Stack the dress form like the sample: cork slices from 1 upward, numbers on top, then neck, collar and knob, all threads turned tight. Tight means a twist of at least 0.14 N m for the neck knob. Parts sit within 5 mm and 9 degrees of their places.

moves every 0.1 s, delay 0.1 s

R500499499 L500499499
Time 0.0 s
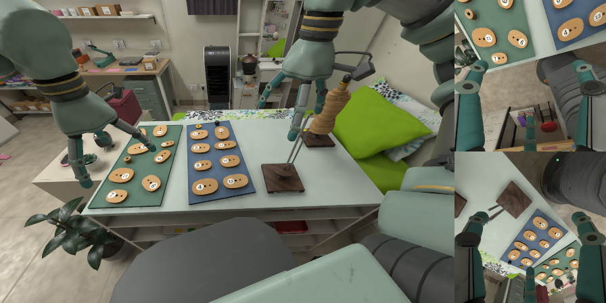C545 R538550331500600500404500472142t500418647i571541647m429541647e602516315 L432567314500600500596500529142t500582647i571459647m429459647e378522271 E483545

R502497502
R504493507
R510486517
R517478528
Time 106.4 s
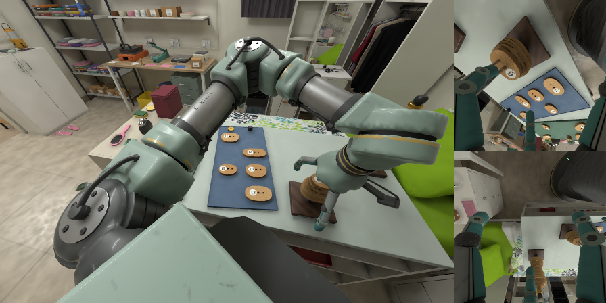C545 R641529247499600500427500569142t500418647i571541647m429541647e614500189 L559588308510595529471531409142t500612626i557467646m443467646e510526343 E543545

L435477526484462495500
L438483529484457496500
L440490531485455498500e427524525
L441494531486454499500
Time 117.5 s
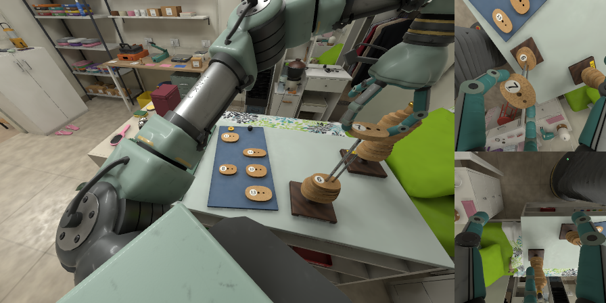C545 R641529247500600500427500569142t500418647i571541647m429541647e614500189 L579551324500600498523502597122t500612626i542477647m458478647e512512334 E543545

L498510500
L498509500
L498508500
L498507500
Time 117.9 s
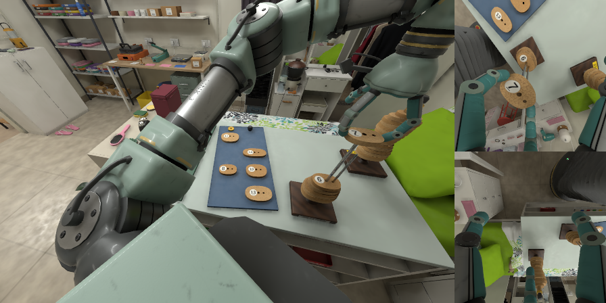C545 R641529247500600500427500569142t500418647i571541647m429541647e614500189 L579555324499600498523502597122t500612626i542477647m458478647e512514336 E543545

hold
hold
hold
L498506499
L498514500
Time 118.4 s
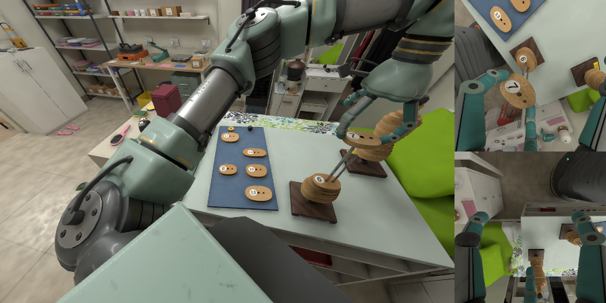C545 R641529247500600500427500569142t500418647i571541647m429541647e614500189 L579556324500600498523502597122t500612626i542477647m458478647e512516337 E543545

L498521500
L498523500
L498520500
L498516500
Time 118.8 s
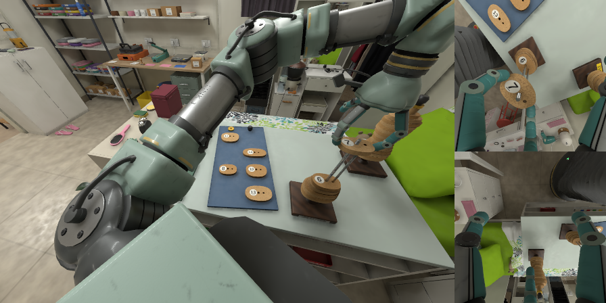C545 R641529247500600500427500569142t500418647i571541647m429541647e614500189 L579563324500600498523502597122t500612626i542477647m458478647e512520339 E543545

L498509500
hold
hold
hold
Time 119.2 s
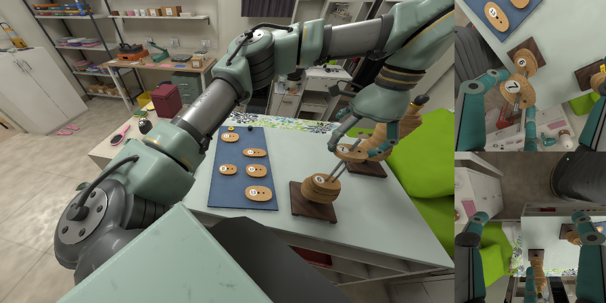C545 R641529247500600500427500569142t500418647i571541647m429541647e614500189 L579567324500600498523502597122t500612626i542477647m458478647e512523341 E543545

L498505500496500501500
L498513501491500502500
L499521502485500503500e505528507
L499526503481500504500
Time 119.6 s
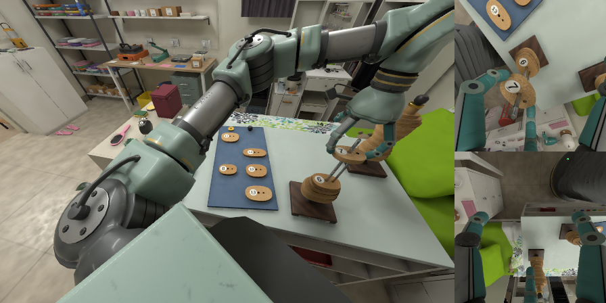C545 R641529247500600500427500569142t500418647i571541647m429541647e614500189 L579570324498600492523509597122t500612626i542477647m458478647e512525342 E543545

L499533502479500504500
L498540501480500504500
L498547501487500503500
L498549500
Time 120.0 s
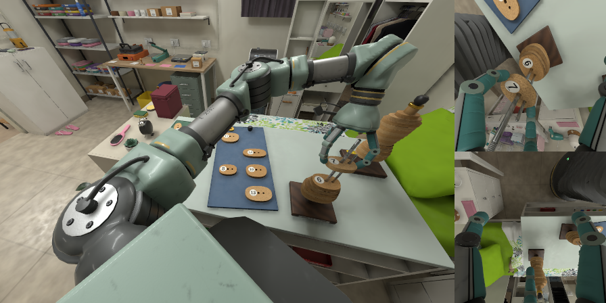C545 R641530247500600500427500569142t500418647i571541647m429541647e615500188 L579583324493594468521533592122t500612626i542477647m458478647e513538344 E543545

L498542499
L498532499500500500500i495501499m505500499
L499521499i492501499m508500498
L498515499i489501498m510500498
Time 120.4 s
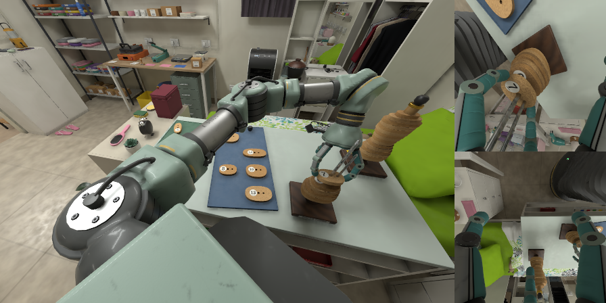C545 R641529247500600500427500569142t500418647i571541647m429541647e614500188 L579597324492593465521536591123t500612626i543477647m457477647e513549346 E543545

Li485501497m514500497
L498502500i482501497m517500497
Li480501497m520500498
hold
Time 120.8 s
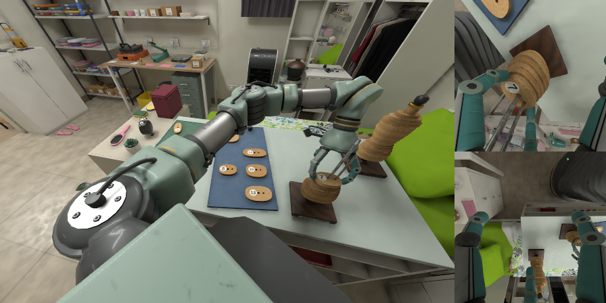C545 R641529247500600500427500569142t500418647i571541647m429541647e614500188 L579600324492593465521536591123t500612626i542477646m457477646e513552346 E543545

hold
Li517491499m483491499
Li521489498m479489498
Li521489497m479489497
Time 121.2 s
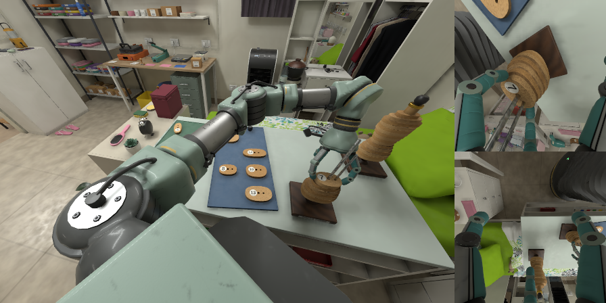C545 R641529247500600500427500569142t500418647i571541647m429541647e614500188 L579600324492593465521536591130t500612626i546473646m453473647e513551346 E543545

Li512494498m488494498
Li499500501m501500501
Li494502502m506503502
Lm508503502
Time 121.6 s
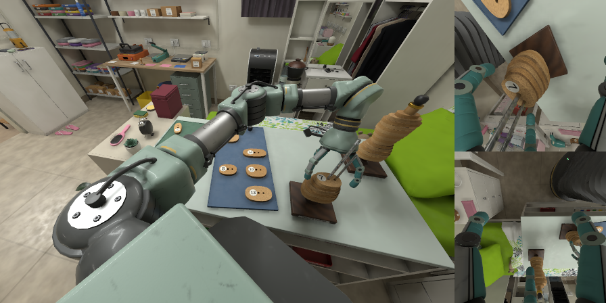C545 R641529247500600500427500569142t500418647i571541647m429541647e614500188 L579600324492593465521536591142t500612626i561466645m438465645e513551346 E543545

Li496502501m505502501
Li498501501
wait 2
L499494503
L499488508
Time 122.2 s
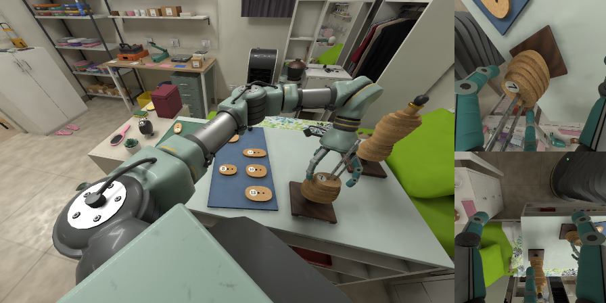C545 R641529247500600500427500569142t500418647i571541647m429541647e614500188 L579600324492593465521536591142t500612626i556468647m444468647e513551346 E543545

L497477518
L492469527
L475466535501499499500
L457470537503498498500
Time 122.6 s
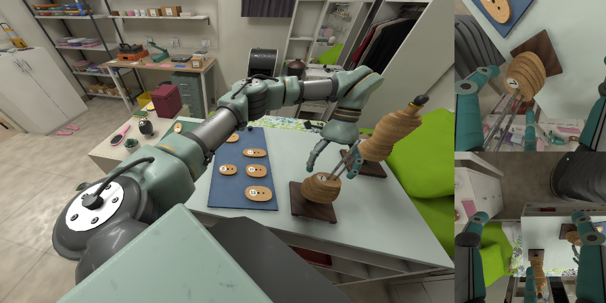C545 R641530247500600500427500569142t500418647i571541647m429541647e614500188 L578594329492593465521536591142t500612626i555468647m444468647e513546346 E543545

L439483533506497497500
L429497526508496496500e428506531
L425510520509495497500e422515527
L425518517510495497500e422521521
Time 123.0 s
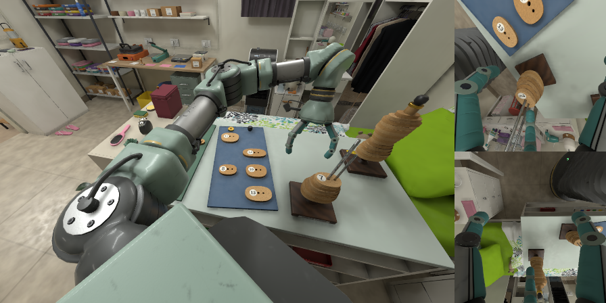C545 R641529247500600500427500569142t500418647i571541647m429541647e614500188 L561587341496596471519530594142t500612626i555468647m444468647e493542355 E543545

L427522517510495498500e426517513
L429526518510495499500
L430531520509495500500
L431530521509495501500
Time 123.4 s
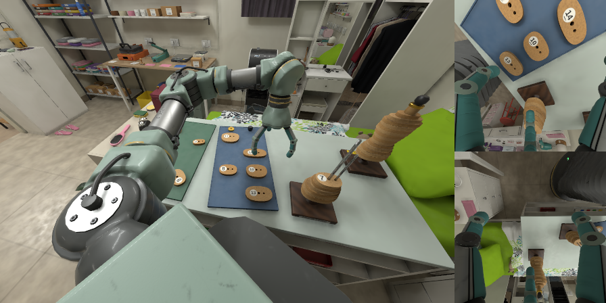C545 R641529247500600500427500569142t500418647i571541647m429541647e615499189 L535594349501598483514517598142t500612626i555468647m444468647e465548361 E543545

L433533522509496501500
L437536521509496502500
L448538518507497501500
L461537513504498501500
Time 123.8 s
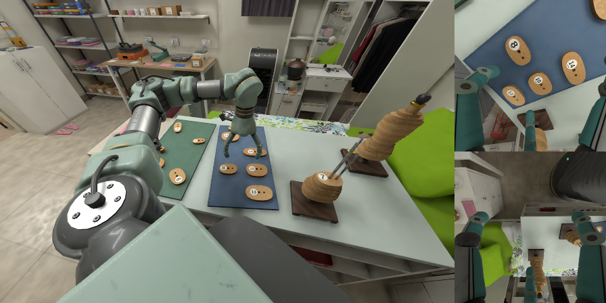C545 R642528247500600500427500569142t500418647i571541647m429541647e614499189 L511606357501600494508506600142t500612626i555468647m444468647e441552359 E543545

L477530508502499501500
L488521503
L496511500
hold
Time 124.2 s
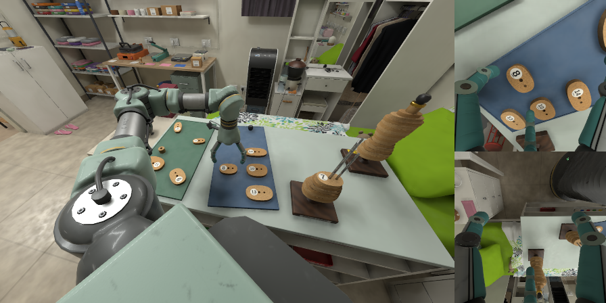C545 R642528247500600500427500569142t500418647i571541647m429541647e615499189 L501617361500600498506502600142t500612626i555468647m444468647e431557356 E543545

L500500499
hold
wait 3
L501498499
hold
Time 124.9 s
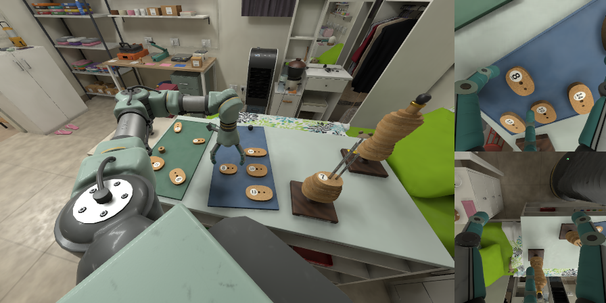C545 R642528247500600500427500569142t500418647i571541647m429541647e614499189 L501619361500600498506502600142t500612626i555468647m444468647e431557356 E543545

L501498499
hold
hold
L500508499
L500517499
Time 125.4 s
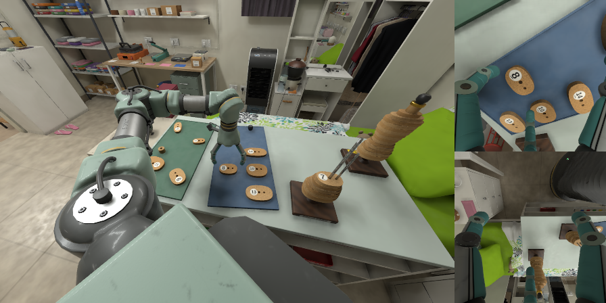C545 R642528247500600500427500569142t500418647i571541647m429541647e614499189 L501619361500600498506502600142t500612626i555468647m444468647e431557356 E543545

L499525499
L499524499501500499500
L499519499
L500513499
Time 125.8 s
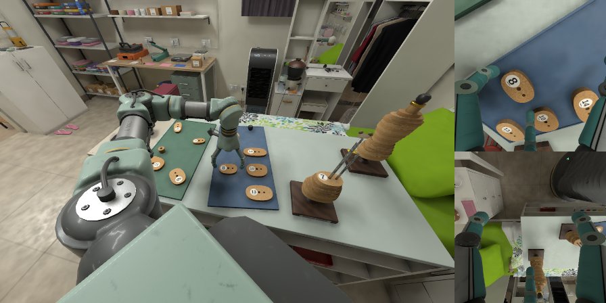C545 R642528247500600500427500569142t500418647i571541647m429541647e614499189 L501626361500600498506502600142t500612626i555468647m444468647e431561356 E543545

L500506499
hold
hold
hold
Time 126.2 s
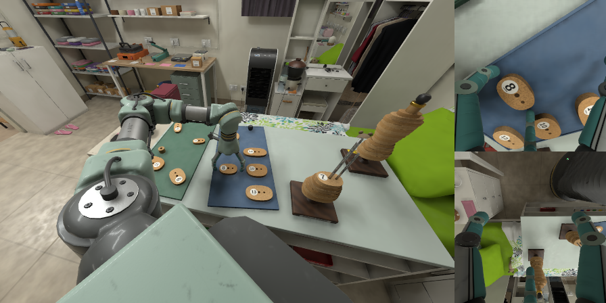C545 R642528247500600500427500569142t500418647i571541647m429541647e614499189 L501630361501600498506501600142t500612626i555468647m444468647e431562356 E543545

Li485508500m515509500
hold
hold
Li494504500m506503500
Li490504499m510503499
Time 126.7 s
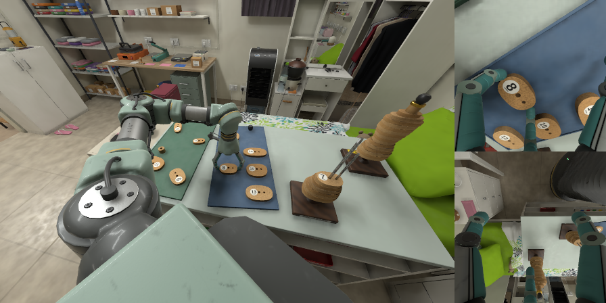C545 R642528247500600500427500569142t500418647i571541647m429541647e614499189 L501630361501600498506501600127t500612626i545475647m455475647e431562356 E543545

Li486505498m514504499
Li483505497m518504498
Li480504497m522505497
Li477503496m524504496
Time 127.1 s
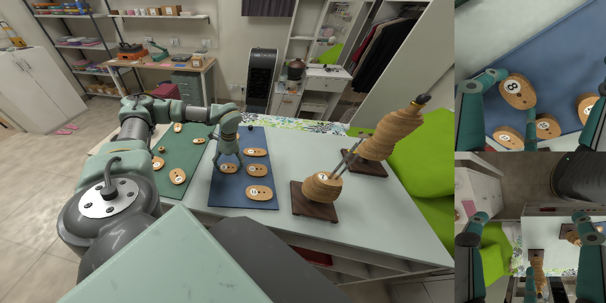C545 R642528247500600500427500569142t500418647i571541647m429541647e614499189 L501630361501600499506501600125t500612626i544477646m455477647e431562356 E543545

Li475501496m525503496
hold
hold
L499493499
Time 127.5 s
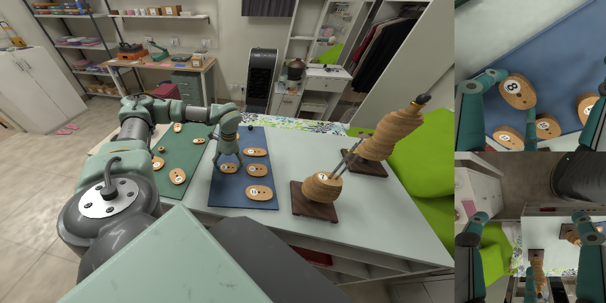C545 R642528247500600500427500569142t500418647i571541647m429541647e614499189 L501630361501600499506501600125t500612626i544477646m456477647e431562356 E543545

L500485499
L503471498
L507459496
L515445492
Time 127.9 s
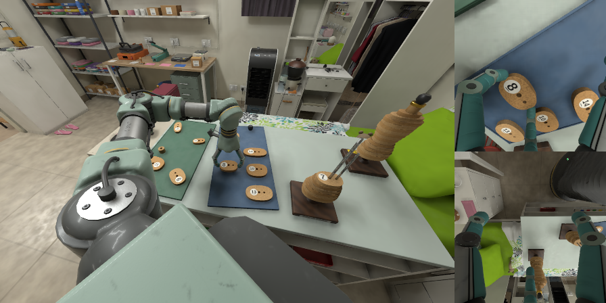C545 R642528247500600500427500569142t500418647i571541647m429541647e614499189 L502624361501600499506501600125t500612626i544477646m456477647e431561356 E543545

L523437487500501500500
L532435483500502500500
L537437481500503501500
L542439479500504501500
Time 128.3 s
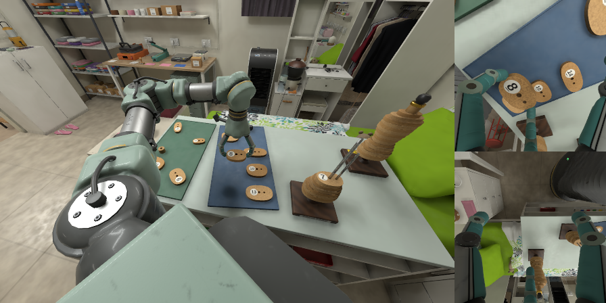C545 R642528247500600500427500569142t500418647i571541647m429541647e614499189 L510602357501600499507501600125t500612626i544477646m456477647e438553358 E543545

L544440479500504500500
L545441478500504500500
L545442479499503500500
L545443479500503500500
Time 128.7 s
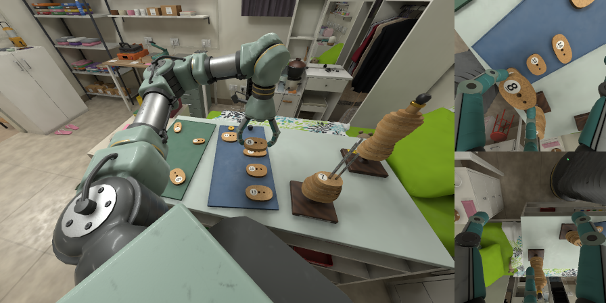C545 R642528247500600500427500569142t500418647i571541647m429541647e614499189 L526581349500600499512501599125t500612626i544477646m456477647e456541360 E543545

L546443479500503500500
L547444479500504500500
L548445479500504500500
L550448478500504499500
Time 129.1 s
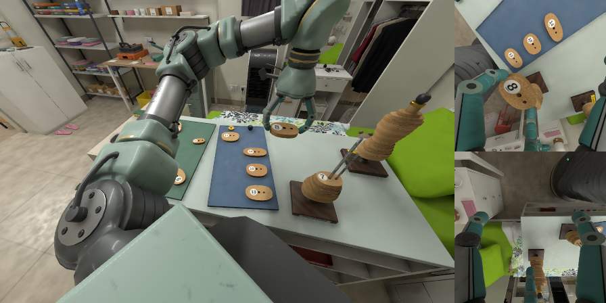C545 R641528247500600500427500569142t500418647i571541647m429541647e614499189 L543561342499600498516502599125t500612626i544477646m456477647e475526356 E543545

L553453477500504499500
L557463473
L559475471500503500500
L554492471
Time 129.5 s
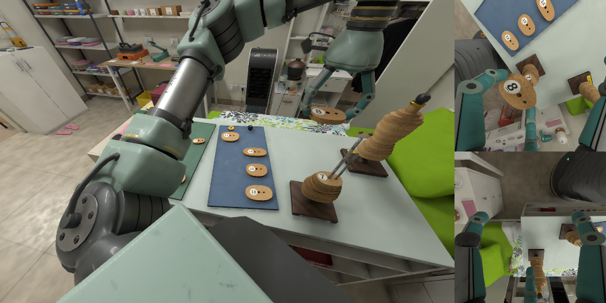C545 R641528247500600500427500569142t500418647i571541647m429541647e614499189 L562546334500600498520502598125t500612626i544477646m456477647e494512345 E543545

L545504475500502499500
L530511482
L518510489
L507506495
